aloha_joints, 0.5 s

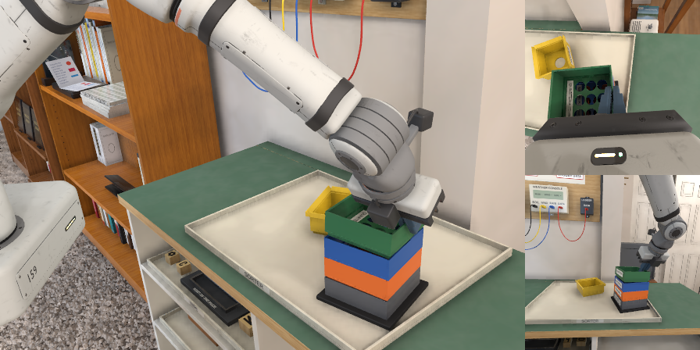R joints 13 49 82 -130 -46 82, 749 -31 150, 33 49 -80, 78 -62 -6, 2. Torso joints 500. Camera 596 -684 537, -7 91 -41, 100 4 -9
[0.225, 0.855, 1.433, -2.268, -0.807, 1.430, 0.02, 0.500]

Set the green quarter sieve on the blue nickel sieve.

[0.234, 0.844, 1.500, -2.143, -0.753, 1.269, 0.00, 0.500]
